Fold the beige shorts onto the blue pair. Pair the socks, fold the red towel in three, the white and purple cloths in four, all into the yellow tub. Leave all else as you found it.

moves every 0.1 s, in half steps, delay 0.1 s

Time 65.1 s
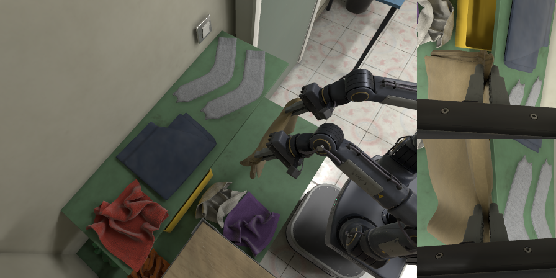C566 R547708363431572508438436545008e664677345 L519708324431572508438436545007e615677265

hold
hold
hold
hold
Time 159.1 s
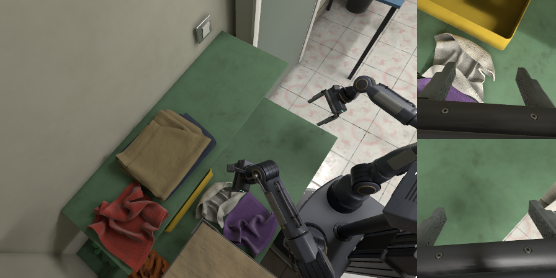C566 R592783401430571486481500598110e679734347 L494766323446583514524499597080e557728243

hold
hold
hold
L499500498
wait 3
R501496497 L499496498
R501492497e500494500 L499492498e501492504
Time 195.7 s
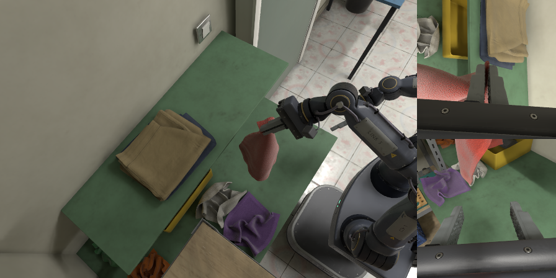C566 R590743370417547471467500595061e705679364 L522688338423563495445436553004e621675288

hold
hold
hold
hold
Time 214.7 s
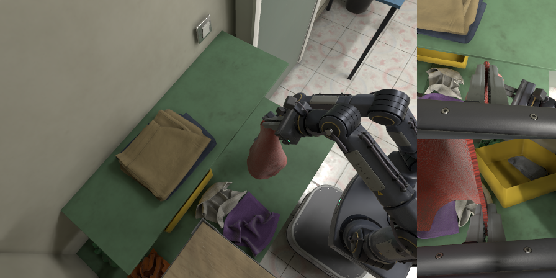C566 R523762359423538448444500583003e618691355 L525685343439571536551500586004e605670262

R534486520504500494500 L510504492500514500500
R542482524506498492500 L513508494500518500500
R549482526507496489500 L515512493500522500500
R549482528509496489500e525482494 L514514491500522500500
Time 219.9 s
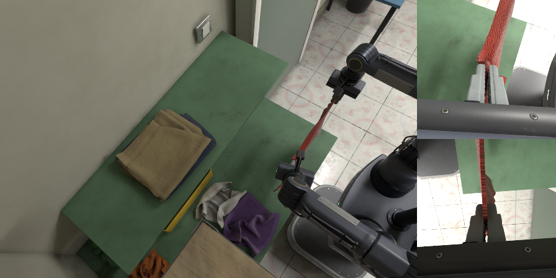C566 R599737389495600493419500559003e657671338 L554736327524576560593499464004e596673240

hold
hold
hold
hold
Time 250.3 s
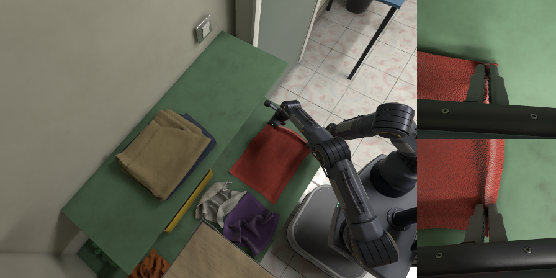C566 R591818377478596517561500579006e618689342 L549818409476595519561500579005e585725332

R505438484500494500500 L497436478497494499500
R504438486500492500500 L495436478499494498500
R503440489500492500500 L493438479499492498500
R501440489500492500500 L492440475499490498500
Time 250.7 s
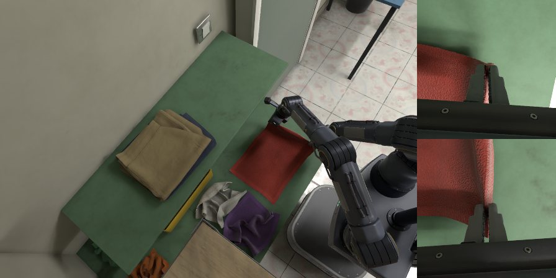C566 R592806374477596516557500582006e627684326 L548805405476596517558500582005e585716328

R499442492500492500500e533492453 L492442475499490498500
R500440494500490500500 L491440473497490499500
R499442496500488500500 L491442473497490499500
R497444497500488500500 L491444471500488500500
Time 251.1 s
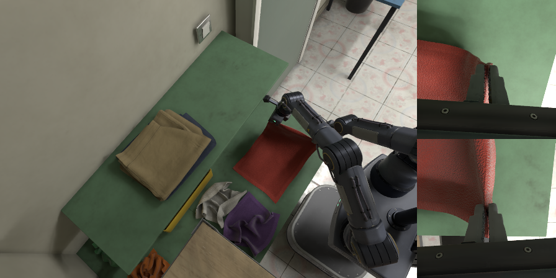C566 R592793372476596514552500586006e635681316 L546792400477596514552500586005e585708323

R499444496501486497500 L490444470500486500500
R499442496501484497500 L487442466499484498500
R499444498499482498500 L486442464499482498500
R497444499499480498500e530490501 L484444463499480498500
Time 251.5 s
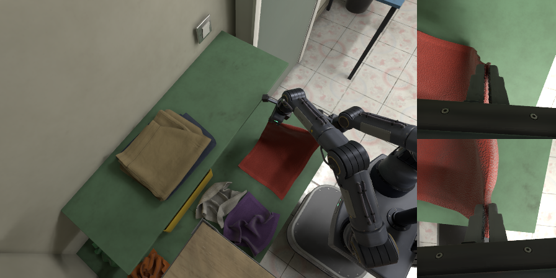C566 R591780372476596512542500591006e644678313 L543780394476596512543500590005e585700317

R497444499499480498500e528492501 L486444463499480498500
R499446498499480498500e528490508 L486446463499478498500
R499448498499478498500e527488512 L488446462497478499500
R497450499499478498500e523488513 L488448462498478501500
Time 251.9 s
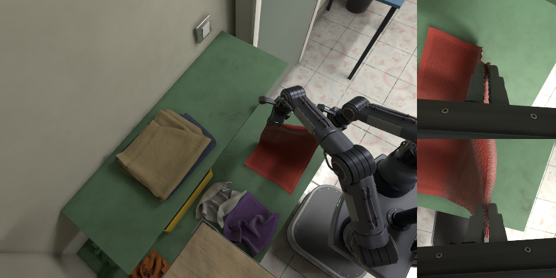C566 R591768372476597507529500596006e651676314 L540768386476597508529499596005e586695311

R497452499499478498500e520490515 L488452462500478500500
R499454498499478498500 L489454461499478498495
R499454498501476497500 L491452459501476497500
R499456498504476499500 L495454459501476497500
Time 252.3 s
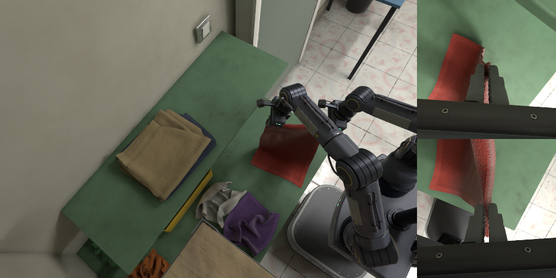C566 R590758372476597503512500599006e656674317 L537758378476597503512500599005e587690307

R497452499504474499500 L498452456504474499500
R498452501506474498500 L500454456506472498500
R498454501508472498500 L503454453508472498500
R498454501508470499500e514496510 L505452450508470499500
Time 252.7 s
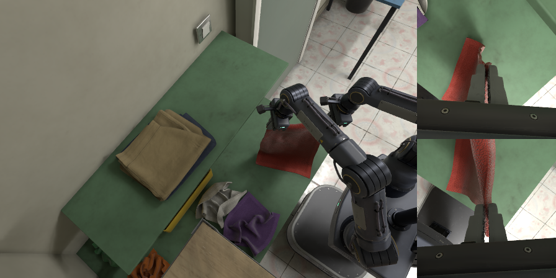C566 R590748372477597501493497600006e661672321 L536748369477597501493497600004e588685300

R498454501509470501500 L509452449508470499500
R498456501511472501500 L510456448508470499500
R498460501510472499500 L513460449510472499500
R497464499508472499500 L513464449509472501500
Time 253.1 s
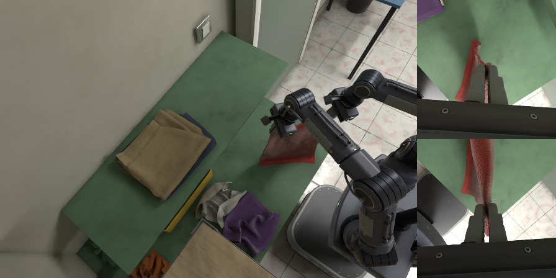C566 R589738372477597503471490595006e665671323 L538738358477597503471491595004e592678289

R498468501509472501500 L517468450509472501500
R498474501509472501500 L520472451506472500500
R499480498506474500500 L522478451506474500500
R499486498504476501500 L525484454504474499500
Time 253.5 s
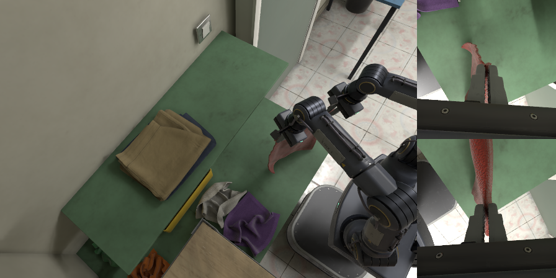C566 R588732373476597504452484586005e668670327 L541731348476597504453484587004e596674278

R503492497504478499500 L531492454503476497500
R506496492501478497500e502498508 L536496455501478497500
R512498486501478496500e506498506 L541498451501478496500
R518498479500478494500 L546498447500476494500
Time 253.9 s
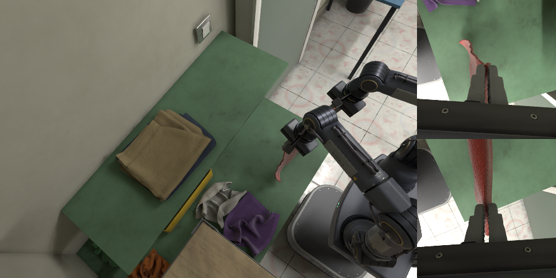C566 R588730372476597502438483576005e670670330 L547729338477597503438483577004e599671268

R525498473499478492500 L552498447499476492500
R530500469499480490500 L554498447497478490500
R532500470499482490500 L555498448497482490500
R532500470498484492500 L553498451497484490500
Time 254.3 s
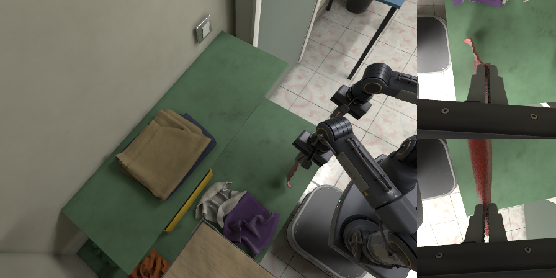C566 R593730367482598499425487565005e674669332 L558729327482598499426487565004e600670256

R533498472498490492500 L550500459498488492500
R532500475498494492500e522502497 L543500465498494492500
R520500485 L527498479
hold
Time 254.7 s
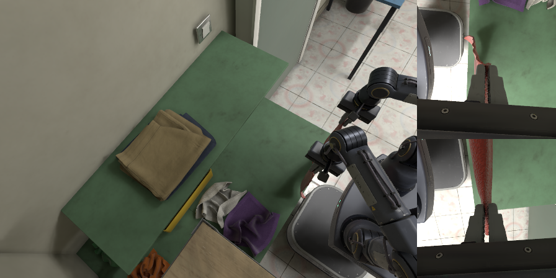C566 R600730361488599496419493559005e679670334 L568729318488599496420492559004e599671246

hold
L502500499500498500500
hold
R501498497
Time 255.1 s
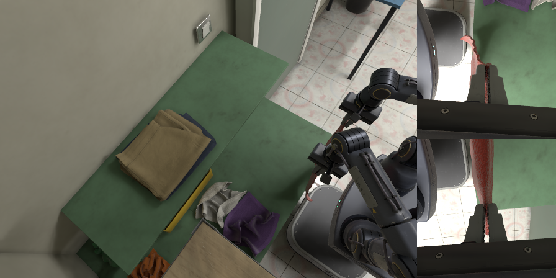C566 R600730361489599495419493559005e680670334 L569729317488599496419493559004e599671245

hold
hold
hold
hold
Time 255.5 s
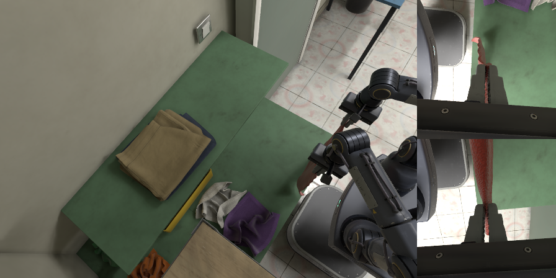C566 R600730360489599495419493559005e679670333 L569729317488599496419493559004e599671245

R519506487499500498500 L519504487497498497500
R536512476496500495500 L537512473496498495500
R543520469496500495500 L544520469496500495500
R541526470496500495500e527506485 L539524471496500493500
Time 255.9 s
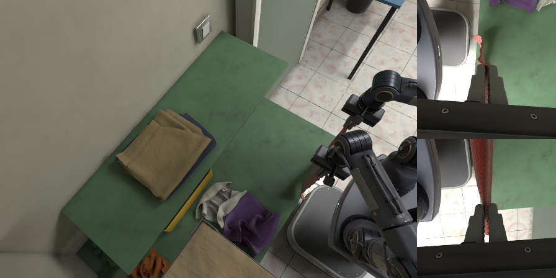C566 R604731358490599494419496559005e683670334 L573731314490599494419495558004e599672242

R534530474496500495500e515506468 L530530477
R522532484e500504462 L520534485497500497500
R512540492499500498500e494502477 L512540492
R506546498e490500495 L504546499
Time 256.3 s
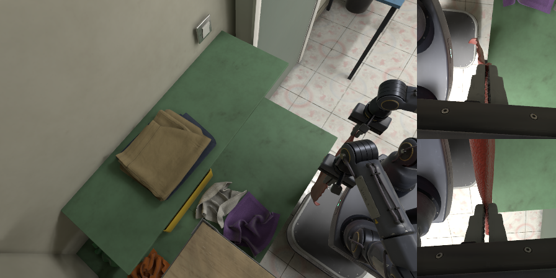C566 R610737353493599492419499559005e687671328 L579736310493599492419499559004e597673238

R501550502 L499552503
R497548503 L497548503
R495536504 L495534504
R490518508 L492518507
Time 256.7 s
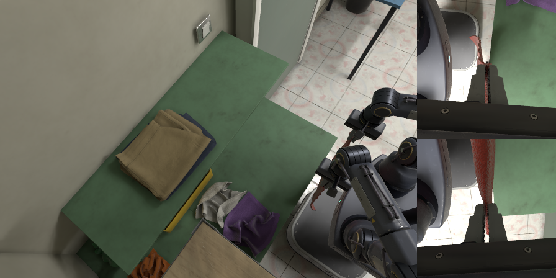C566 R611748353494599492419500559005e684671328 L579748310493599491419500559004e598673240

R482504514 L482506514
R471498522e468494525 L471498522
R463496527 L463496527
R457496531 L457496531
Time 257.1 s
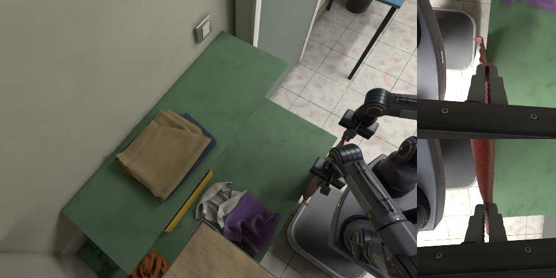C566 R607751356494599492419500559005e679670332 L575750313494599492419500559004e599671245

R457496531 L456496531
R459498530 L461498529
R461502528501500502500 L463502529
R463504527501500504500 L463504527501498502500
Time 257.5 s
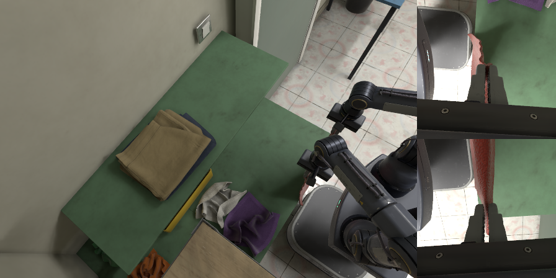C566 R597750363494599492419500559005e667669333 L566750320494599492419500559004e599670255

R464506526 L464506526503498503500
R466510526503500503500e457508497 L466508526503500503500
R468512523504500505500e459508497 L468512523503500503500
R470512523e462508500 L469514521503500503500
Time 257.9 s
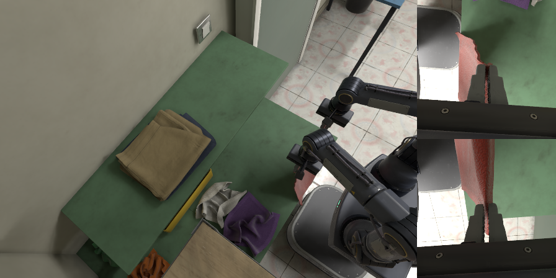C566 R589752369492599493419498559005e657671333 L558752326492599493419498559004e599671264

R473516521503500503500 L473516519503500503500
R473522521503500503500 L473520519503500503500
R473526519504500505500 L475526519501500504500
R475528519 L475530519502500506500
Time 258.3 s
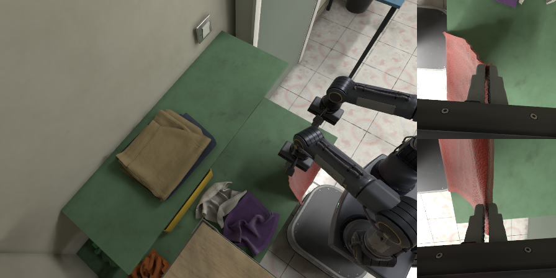C566 R582756374490599495419495559005e649673334 L551756330490599495419495559004e597672271

R476532518501500504500 L475532519504498505500
R476534518502500506500 L476534518503498503500
R476536518504500505500 L476536518503500503500
R476536516503500503500e461516502 L478536518503500503500
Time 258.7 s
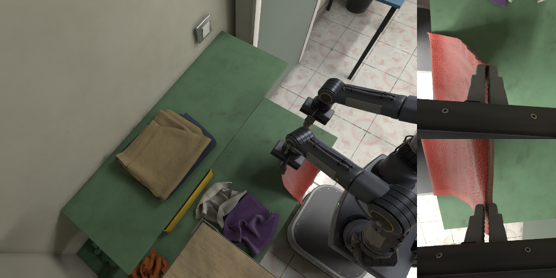C566 R576763378487599496419492558005e642675336 L545763335487599496419492558004e595674278

R476536516503500503500e459518505 L476536518503500503500
R476536516504500505500e465518509 L476536518504500505500
R476534518504500505500e468518512 L476534516504498505500
R476534518504500505500e466518513 L476534518504498505500
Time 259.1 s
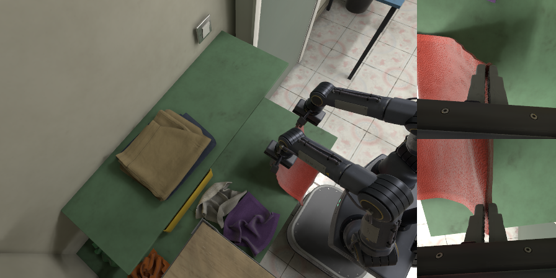C566 R571771382484599498420488558005e634679337 L539771339485599498420488559004e592677285

R475532519e466518513 L475532519504500505500
R475532519503500503500e467520515 L475532519
R475532519504500505495e469520514 L475532519503500503500
R475530519502500506500e471520514 L475530519504500505500
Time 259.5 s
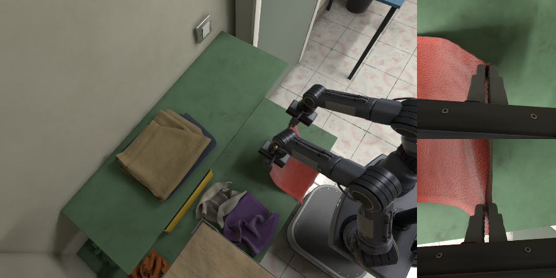C566 R565779386482598501420485558005e627683340 L534779343482598500420485558004e588680292

R476530518504500505500 L476530516504500505500
R475530519504500505500 L476530518504498505500
R476530518504500505500 L475530519504498505500
R476530518504500505500 L475530519504500505500
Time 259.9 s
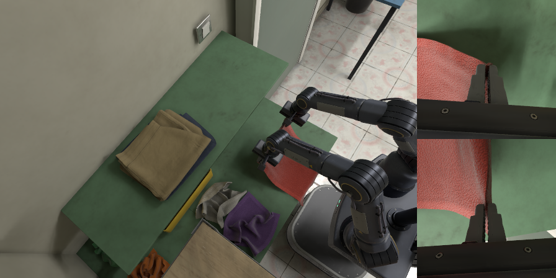C566 R559786390479598503420481558004e620687343 L528786347479598502420482558004e585685298

R474530517504500505500 L476530518504500505500
R476530518504500505500 L476530516506500504500
R482524514 L482524514504500505500
R486516509501500504500 L486518509503500503500
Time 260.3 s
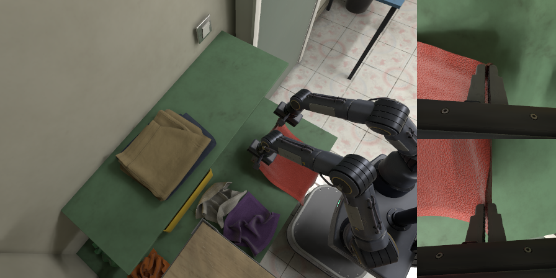C566 R554793395476597505421478557004e615692347 L522793351476597504421478557004e581690303

R493506504 L494506506
hold
R502498499503500501500 L501498497501500502500
hold
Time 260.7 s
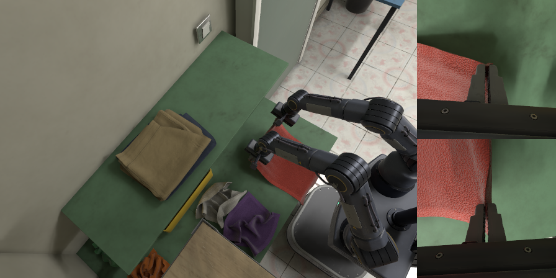C566 R551796396475597505421476557004e614694349 L520795353475597506421476557004e580692304

hold
L502498499
hold
hold
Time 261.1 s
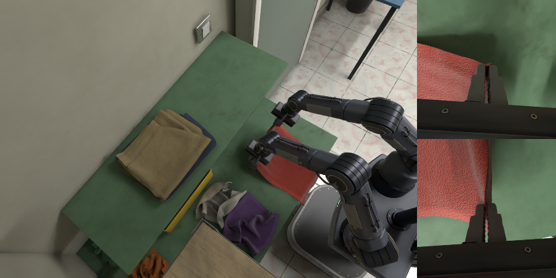C566 R551796396474596506421476557004e614694348 L520795353475597506421476557004e580692305

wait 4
R499498503 L497498503
R494498506501500502500 L494498506503500503500
R488500508503500503500 L488498508
R485500511504500505500 L484498509503500503500
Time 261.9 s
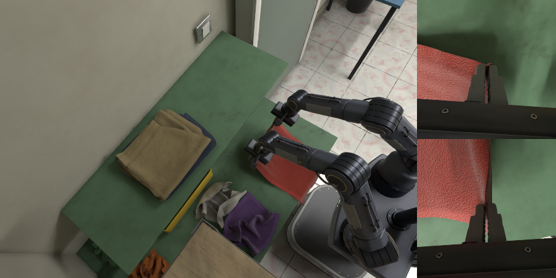C566 R551796397474596506422475557004e613694349 L519795353474596506422475557004e579692305

R483498512504500505500 L483498512504500505500
R483498514504500505500e489514504 L483498514504500505500
R483498512 L483498514504500505500
R483498512504500505500 L483498512504500505500
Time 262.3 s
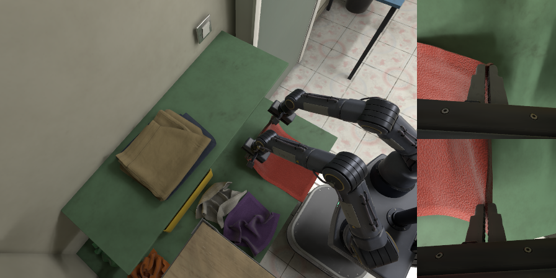C566 R547796399471595508422472556004e612696350 L515795356472596508422472557004e578694306

R487498511 L486498509
R492498507501500504500 L492498507
L497498503501498502500
R500498500
